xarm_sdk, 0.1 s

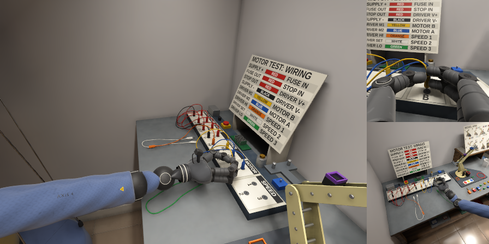R 923 -402 77, 100 -5 -3, -5 -100 -1, 0, tips 0 -14 158, 15 5 161, -15 12 160. Base. Camera 543 -840 538, 34 81 -47, 92 -39 0
arm.set_servo_cartesian([922.7, -402.1, 76.7, -155.5, -88.3, -27.6])
arm.set_gripper_position(1)
arm.move_thumb(0.0, -14.1, 158.3)
arm.move_index(15.2, 5.3, 161.0)
arm.move_middle(-15.2, 12.0, 160.3)
base.move(0.0, 0.0, 0.0)

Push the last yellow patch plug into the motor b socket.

arm.set_servo_cartesian([922.3, -402.2, 72.1, -150.9, -87.9, -32.1])
arm.set_gripper_position(0)
arm.move_thumb(0.0, -1.9, 151.1)
arm.move_index(15.2, -6.1, 154.0)
arm.move_middle(-15.2, 1.5, 154.3)
